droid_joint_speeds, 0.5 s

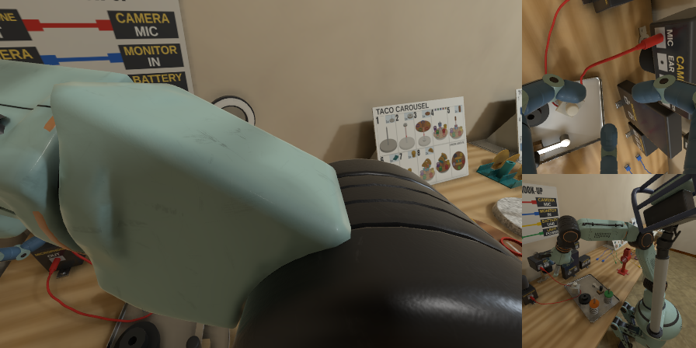R joints -60 16 64 -35 78 106, 442 410 220, 46 1 -89, 62 -72 31, 49, tips 0 -32 133, 28 16 133, -28 16 133. Torso joints 25. Base. Camera 106 182 487, 78 -26 -56, -32 -95 0

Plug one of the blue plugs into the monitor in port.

[0.14, -0.15, 0.27, 0.31, -0.07, -0.75, 0.66, 0.000, 0.000, 0.000, 0.000, 0.000, 0.000, 0.000, 0.000, 0.000, 0.000, 0.000, 0.000, 0.000]
